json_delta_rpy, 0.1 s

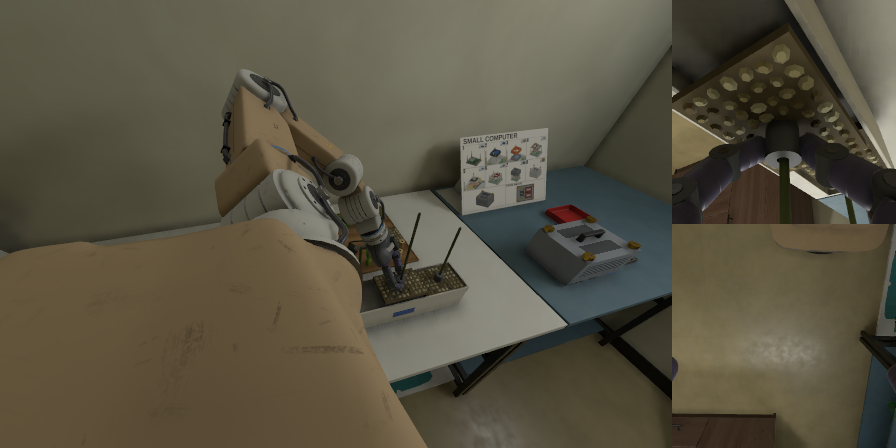R 366 -182 307, 0 0 -100, 0 100 0, 126, tips 0 -74 146, 0 74 147. L 277 408 117, 44 -24 -87, 49 87 0, 15, tips 0 15 146, 0 -16 146. Base. Head 77 40. Camera 38 85 616, 17 74 -65, 97 -23 0

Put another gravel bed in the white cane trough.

{"left": {"position": {"x": -0.1, "y": 0.0, "z": -4.2}, "grip": 0.00}}
